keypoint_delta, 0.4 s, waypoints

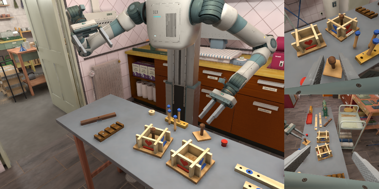R -230 189 954, 51 62 -60, -81 11 -58, 128. L 288 563 847, -70 61 -36, -45 0 89, 45. Base. Camera 1491, -3 43 90, 100 7 0

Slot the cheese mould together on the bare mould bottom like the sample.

R500500500 L480543488
